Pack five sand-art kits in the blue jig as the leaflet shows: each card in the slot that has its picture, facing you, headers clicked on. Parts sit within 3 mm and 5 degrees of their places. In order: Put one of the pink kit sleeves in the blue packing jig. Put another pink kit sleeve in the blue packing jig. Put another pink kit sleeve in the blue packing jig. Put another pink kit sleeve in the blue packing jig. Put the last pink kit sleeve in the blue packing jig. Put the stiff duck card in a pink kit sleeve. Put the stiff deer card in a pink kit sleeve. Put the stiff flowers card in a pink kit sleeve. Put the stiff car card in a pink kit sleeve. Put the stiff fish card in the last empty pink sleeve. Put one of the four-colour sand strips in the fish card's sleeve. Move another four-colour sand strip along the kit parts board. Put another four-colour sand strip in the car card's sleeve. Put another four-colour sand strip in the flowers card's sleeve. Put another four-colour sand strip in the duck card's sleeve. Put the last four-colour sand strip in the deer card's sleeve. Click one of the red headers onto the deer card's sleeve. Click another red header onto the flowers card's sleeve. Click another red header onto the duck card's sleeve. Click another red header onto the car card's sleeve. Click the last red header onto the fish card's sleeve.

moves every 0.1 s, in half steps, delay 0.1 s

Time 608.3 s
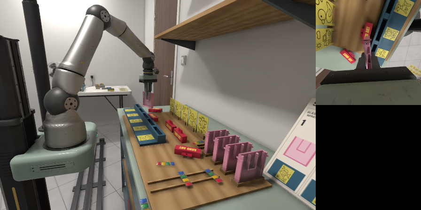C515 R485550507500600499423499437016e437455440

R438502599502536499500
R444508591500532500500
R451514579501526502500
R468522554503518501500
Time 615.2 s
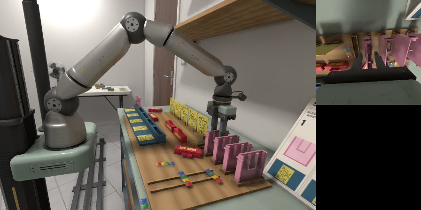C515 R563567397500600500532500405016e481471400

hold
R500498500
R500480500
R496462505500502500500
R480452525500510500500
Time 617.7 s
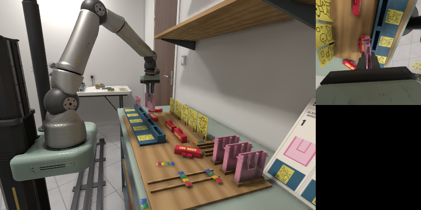C515 R489550493500600499415500447016e435451432

R445514569500528500500
R464522547500520500500
R482526524500510500500
R494516509
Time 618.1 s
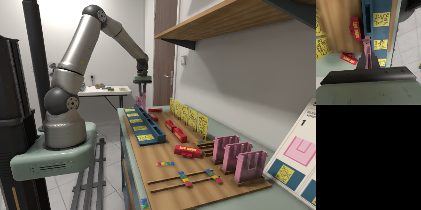C515 R477553508501600499406500466016e433455441

hold
hold
hold
R499504498503500501500
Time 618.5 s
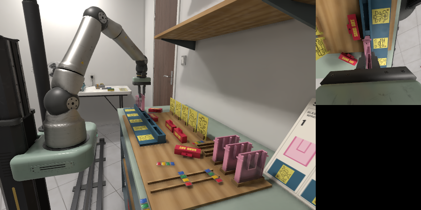C515 R476555509501600499405500467016e433455442

R499508498
R501510497
R500516500
R500524500
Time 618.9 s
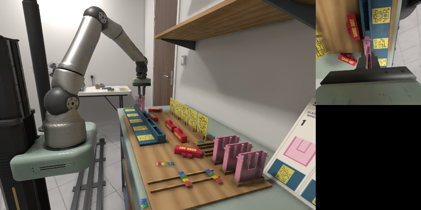C515 R476558509500600500405500467016e433456442

R500530500
R500530500
R500526500
R500514500e495504508
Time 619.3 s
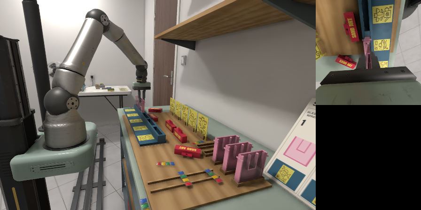C515 R476563509500600500405500467016e434457444

hold
hold
hold
R500500500500500500513
hold
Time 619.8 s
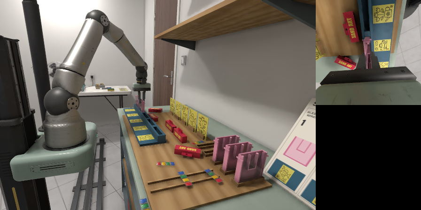C515 R476565509500600500405500467016e433458446

hold
hold
R500488500
R500466500
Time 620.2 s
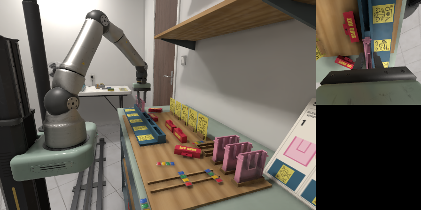C515 R476564509500600500405500467029e433457445

R500446500
R500434500
R503442493500498500507
R512460482500494500500
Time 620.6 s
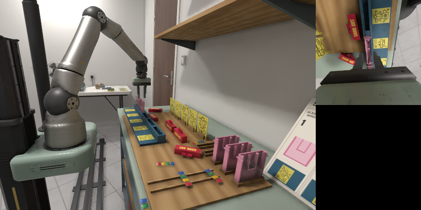C515 R476552509500600501406501467029e431454440

R532476461500486500500
R550484434500478500500
R563490414500470500500
R569496403500466500500
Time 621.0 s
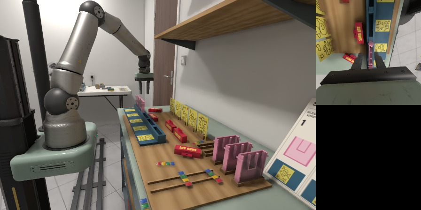C515 R483547500501600501409501458036e432452434

R573498399498464501500
R574498397498464501500
R575500399500464500500
R574500397500464500500
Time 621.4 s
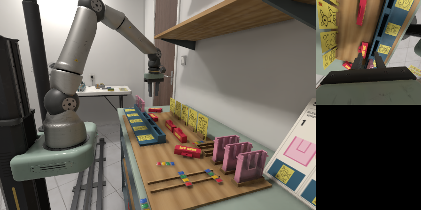C515 R499546478500600501424500435036e436449425

R575500399500464500500
R575500399500464500500
R575500399499464498500
R574500397497464499500
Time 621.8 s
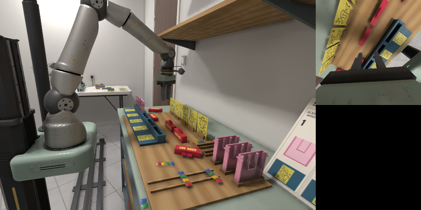C515 R516546455500600501445501416036e442449419

R574500397498464501500
R575502399500464500500
R575502399500462500500
R574502397500462500500
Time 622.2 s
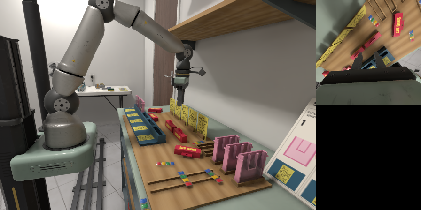C515 R532547432499600501470500405036e451452414

R573506399499464498500
R574508400499464498500
R574512400500464500500
R574518397500464500500
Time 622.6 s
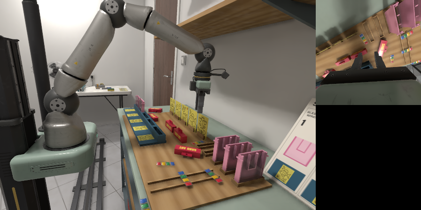C515 R549548410499600500498500400036e464458408

R571524404499466498500
R563532417499470498500
R545536437501478497500
R525540465502488499500
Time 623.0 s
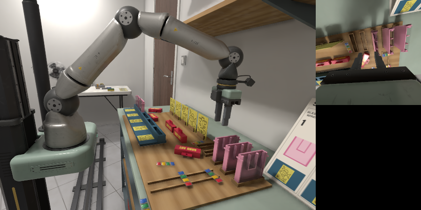C515 R564553389499600500524500403036e478468399

R510530489499494498500
R503516498
hold
hold
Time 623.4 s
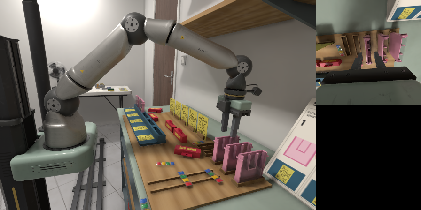C515 R567559384500600500530500405036e482472396

hold
R501516502
R501534502
R501540502500498500500
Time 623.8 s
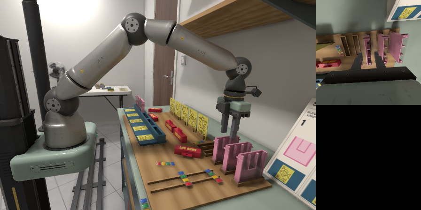C515 R568562384500600500530500405036e483473396

R498534501
R499520498
R500506500502500499472
hold
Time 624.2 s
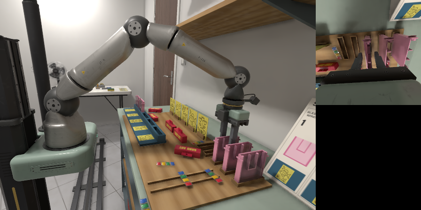C515 R568568384500600500531500405036e485475396

hold
hold
R500496500
R500480500
R495460503500502500500
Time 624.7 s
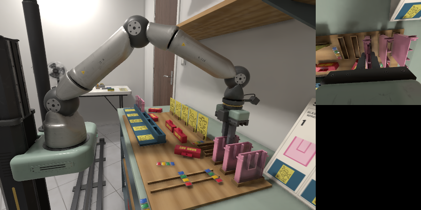C515 R568567384500600501531501405016e484474396

R481450522498512501500
R463450545498522501500
R445454569500530500500
R432462582501536502500
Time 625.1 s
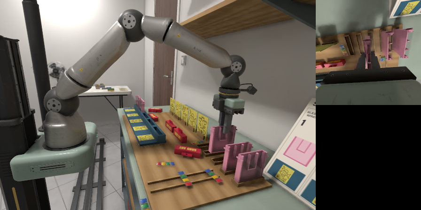C515 R563558389500600500522500403016e478468399

R424472589501540502500
R422480593500542500500
R420486594500542500500
R420490594501542502500
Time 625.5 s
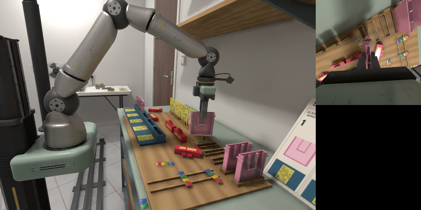C515 R547551409501600500492500400016e463457408

R422494593501544502500
R422498593501544502500
R422500593500542500500
R422500593500542500500
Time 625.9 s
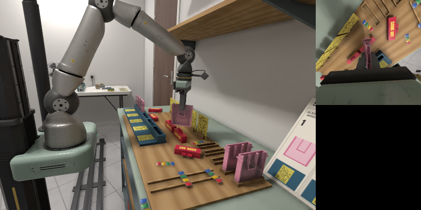C515 R529550430501600500460501408016e450451414

R420500594501544502500
R420500594501544502500
R422498593500544500500
R422500593500544500500
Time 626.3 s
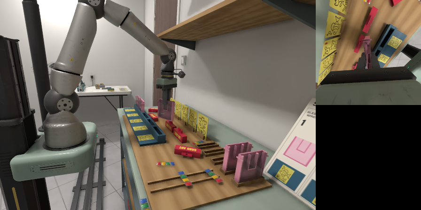C515 R512550451501600500432501427016e439448417

R424500592501542502500
R426502588501540502500
R433510581500536500500
R443516570500532500500
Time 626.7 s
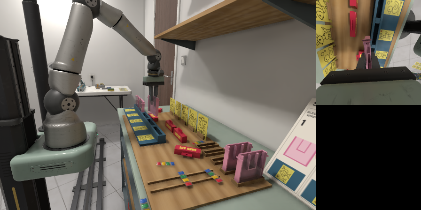C515 R495550471500600500412500452016e433447421

R463522545500522500500
R482524521502510499500
R493516507
R498506501501502502500
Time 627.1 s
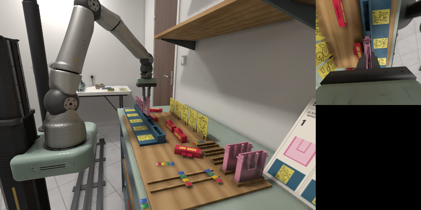C515 R486555482501600500405501468016e432449427

hold
R502500499500500500500
hold
R500502500
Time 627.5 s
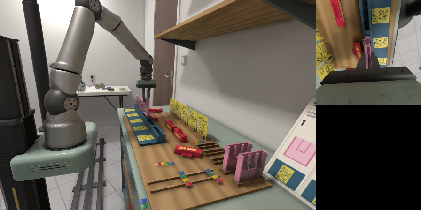C515 R486555482500600500405500468016e432449427

R500506500499498498500
R499510498
R500516500
R502524499
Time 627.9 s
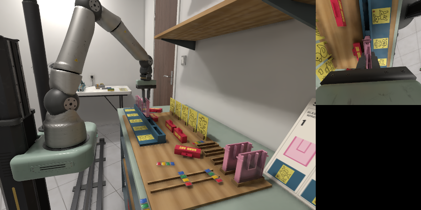C515 R486557482501600500405501467016e433449428

R500530500
R500530500
R500524500e503506515
R500514500e499504510
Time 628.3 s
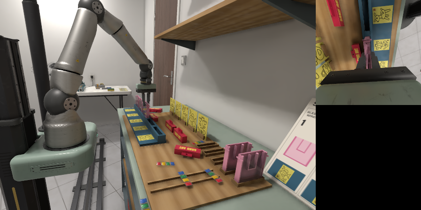C515 R486563482501600500406501467016e434450430

Re499500503
hold
hold
R500500500500500500513
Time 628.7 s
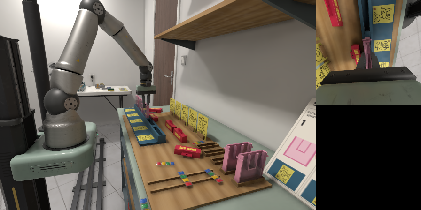C515 R486564482501600500405501467016e434451431

hold
hold
hold
R500496500
R500478500
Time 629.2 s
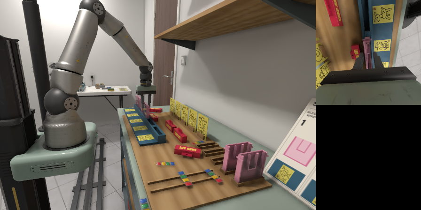C515 R486564482501600500405501467029e434451431

R502458499
R507442493500496500500
R514436481500492500500
R531442459500484500500
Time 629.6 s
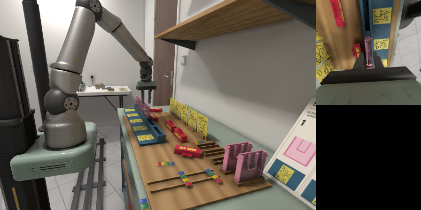C515 R487554481501600500406501465029e431448425

R550454437500476500507
R563468421501468502500
R570478412501464502500
R572486408500464500500
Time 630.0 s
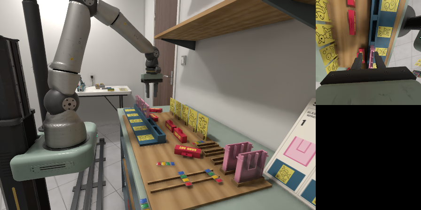C515 R498545466501600501415501447036e432446417

R571490407498462501500
R571492407498462501500
R574494407499462498500
R574496407499462498500
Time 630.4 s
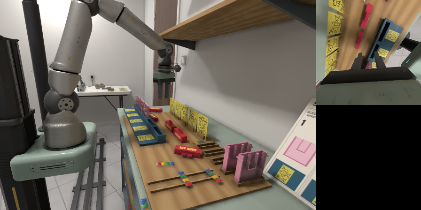C515 R512543448500600501431501427036e437447415

R572498406500462500500
R572500408500464500500
R572502408500464500500
R574502407498462501500
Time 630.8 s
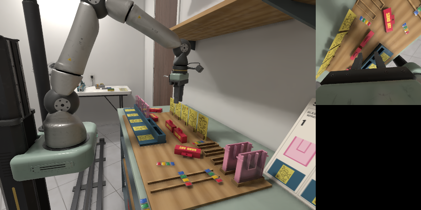C515 R528542427500600501455501411036e446449412

R572504406497462499500
R571508407499462498500
R572512408500462500500
R574516407500462500500
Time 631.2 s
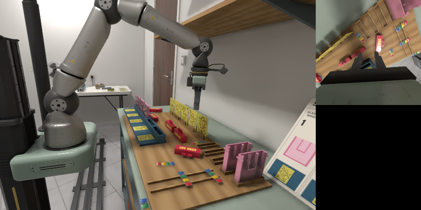C515 R547543403499600500486500401036e463457406

R572520408500464500500
R570524410499464498500
R568532413499464498500
R560538423499468498500
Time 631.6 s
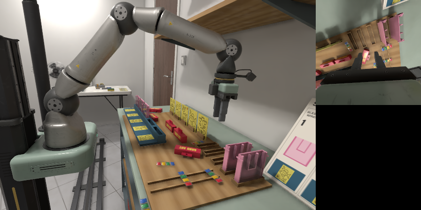C515 R561547385499600500511500401036e475465400

R549542435500474500500
R532542461502484499500
R514536481501494497500
R504520495499498498500
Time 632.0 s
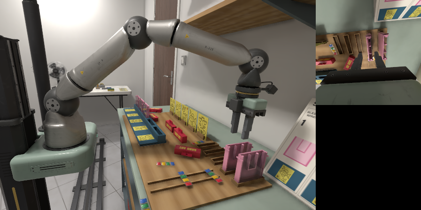C515 R571556371499600501530501405036e486477391

hold
hold
hold
hold
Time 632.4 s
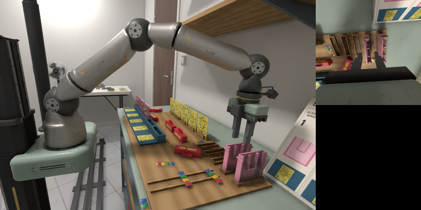C515 R572559371500600500531500405036e487478391

R499520503
R499536503499500498500
R499542503e508508509
R498534501
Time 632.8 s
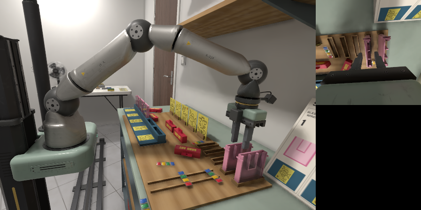C515 R572564371500600500531500405036e487478391

R500520500
R500506500502500499472
R500500500
hold
